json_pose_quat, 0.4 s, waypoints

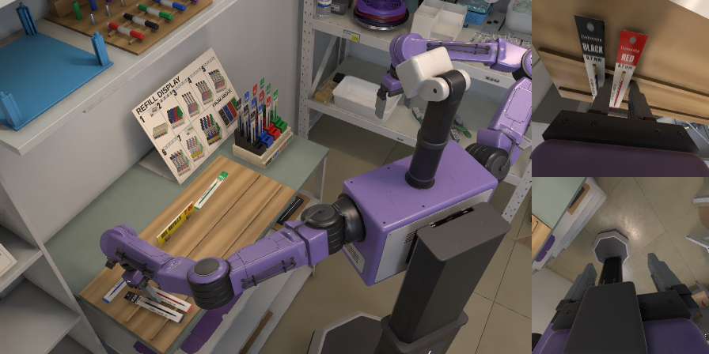R 383 -182 297, 0 0 -100, 0 -100 0, 94. L 258 639 28, -33 -26 -91, 62 -79 0, 32. Base. Camera -520 662 1265, 62 -28 -73, -43 -90 -1
{"right": {"position": [0.383, -0.182, 0.297], "rotation": [0.001, -1.000, -0.001, 0.000], "gripper": 0.094}, "left": {"position": [0.258, 0.639, 0.028], "rotation": [0.070, 0.922, 0.320, -0.206], "gripper": 0.032}, "base": [0.000, 0.000, 0.000]}

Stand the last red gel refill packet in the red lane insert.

{"left": {"position": [0.259, 0.639, 0.026], "rotation": [0.070, 0.922, 0.320, -0.205]}}
